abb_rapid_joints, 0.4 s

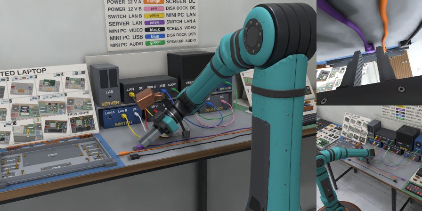R joints 11 -5 125 57 79 -119, 557 93 22, 5 83 -56, -100 6 0, 23. Camera -426 499 415, 88 -42 -24, -44 -90 -4
MoveAbsJ [10.7,-4.9,125.0,56.6,79.0,-119.2], vmax, fine, tool0;
g_MoveTo 23.4;

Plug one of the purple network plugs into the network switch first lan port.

MoveAbsJ [10.4,-4.4,125.5,57.1,78.7,-120.1], vmax, fine, tool0;
